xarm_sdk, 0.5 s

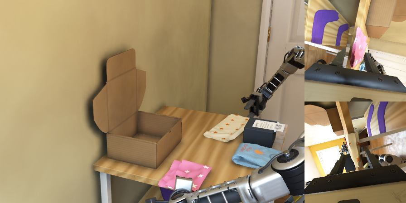R 292 -469 3, 43 87 -24, -8 -23 -97, 60. L 488 259 15, 18 -92 -36, -7 -37 93, 55. Base. Camera 337 1217 652, 23 -91 -34, -97 -24 0
right.set_servo_cartesian([292.1, -469.1, 2.7, -103.9, -1.3, -25.7])
right.set_gripper_position(465)
left.set_servo_cartesian([487.7, 259.2, 14.9, 111.1, -7.4, 8.1])
left.set_gripper_position(427)
base.move(0.0, 0.0, 0.0)

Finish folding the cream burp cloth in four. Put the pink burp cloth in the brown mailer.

right.set_servo_cartesian([299.0, -450.7, -5.8, -92.0, -0.3, -25.8])
left.set_servo_cartesian([489.5, 235.5, 3.5, 105.1, -5.4, 9.5])
base.move(0.1, 0.0, 0.0)
